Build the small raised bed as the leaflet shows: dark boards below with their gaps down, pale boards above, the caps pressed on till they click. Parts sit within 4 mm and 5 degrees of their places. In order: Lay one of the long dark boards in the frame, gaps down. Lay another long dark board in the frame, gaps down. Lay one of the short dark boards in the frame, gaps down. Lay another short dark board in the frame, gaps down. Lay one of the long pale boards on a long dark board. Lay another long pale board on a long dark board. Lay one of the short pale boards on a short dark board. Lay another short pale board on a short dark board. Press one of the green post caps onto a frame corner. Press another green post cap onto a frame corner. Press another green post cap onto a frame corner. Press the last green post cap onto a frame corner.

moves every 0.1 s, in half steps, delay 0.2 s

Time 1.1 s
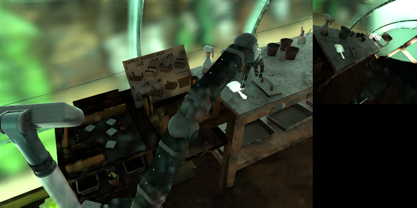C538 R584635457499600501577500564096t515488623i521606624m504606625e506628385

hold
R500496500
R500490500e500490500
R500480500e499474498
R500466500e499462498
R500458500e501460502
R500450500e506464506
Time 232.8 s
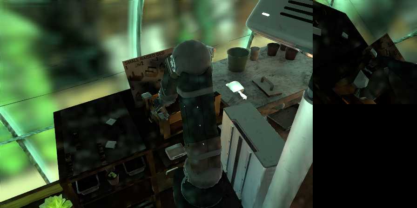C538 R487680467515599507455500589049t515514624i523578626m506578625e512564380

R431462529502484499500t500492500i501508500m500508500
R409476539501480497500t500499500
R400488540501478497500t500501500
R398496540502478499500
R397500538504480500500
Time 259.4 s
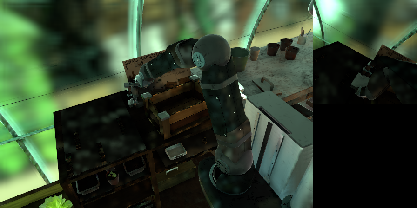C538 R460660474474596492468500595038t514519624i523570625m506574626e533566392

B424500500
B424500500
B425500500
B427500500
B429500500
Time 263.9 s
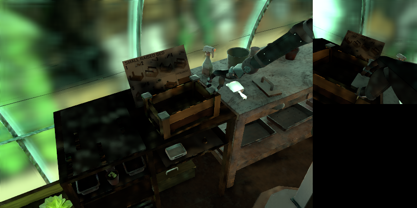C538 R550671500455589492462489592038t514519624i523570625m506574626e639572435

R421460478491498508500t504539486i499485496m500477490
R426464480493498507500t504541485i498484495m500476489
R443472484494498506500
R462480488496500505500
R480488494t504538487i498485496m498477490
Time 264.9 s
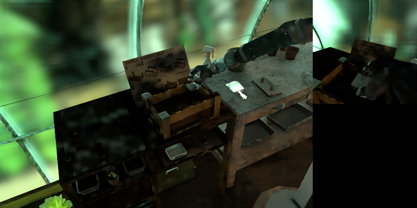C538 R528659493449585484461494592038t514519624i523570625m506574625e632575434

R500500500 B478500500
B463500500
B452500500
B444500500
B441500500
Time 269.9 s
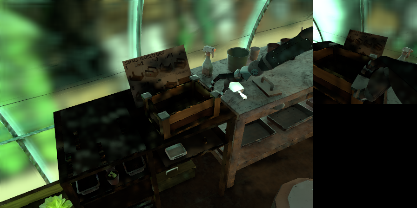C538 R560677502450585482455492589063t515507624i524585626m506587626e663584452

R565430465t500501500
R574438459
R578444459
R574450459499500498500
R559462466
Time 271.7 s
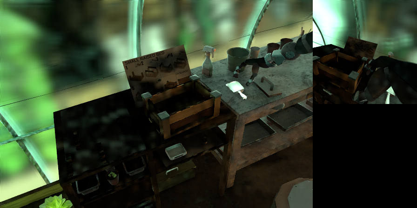C538 R586654489450585482456492589065t515507624i524586625m506587626e691565436

done
